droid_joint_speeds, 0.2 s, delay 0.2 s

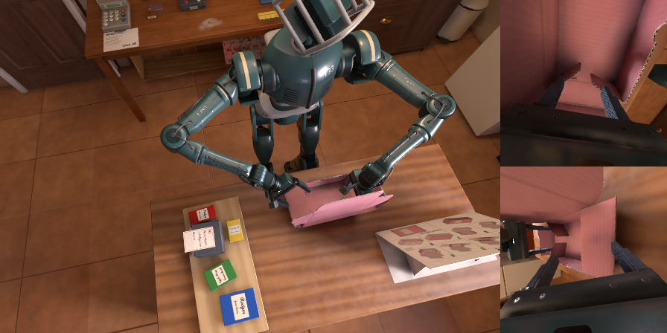R joints 83 60 -101 119 84 -30 53, 443 -108 984, 32 66 -68, 20 -75 -63, 98. L joints 91 32 -103 96 89 -77 -29, 469 121 946, 2 0 -100, -100 6 -2, 68. Torso joints 445. Base. Camera 699 -326 1984, -39 7 -92, 22 98 -2

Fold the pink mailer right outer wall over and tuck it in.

[0.10, 0.23, 0.41, -0.38, 1.76, -0.72, -1.72, 0.10, 0.06, 0.02, 0.02, 0.07, 0.03, -0.05, 0.05, 0.38, -0.026, -0.001, 0.001, 0.00]
